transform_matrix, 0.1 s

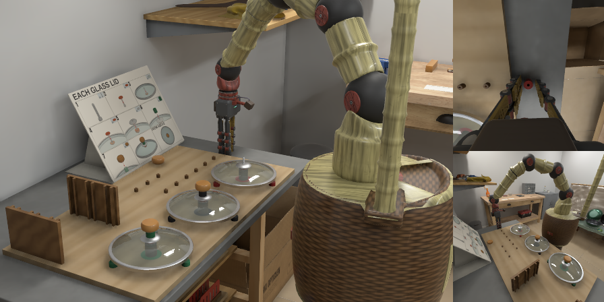R 525 -451 25, -1 0 -100, -17 -99 0, 31. Base. Camera -52 1391 772, 28 -89 -37, -95 -30 1
matrix: 0.986 -0.169 -0.008 0.525 -0.169 -0.986 0.002 -0.451 -0.008 0.000 -1.000 0.025; gripper: 0.031
base: 0.000 0.000 0.000

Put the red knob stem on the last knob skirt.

matrix: 0.986 -0.169 -0.006 0.525 -0.169 -0.986 0.000 -0.451 -0.006 0.001 -1.000 0.025; gripper: 0.013
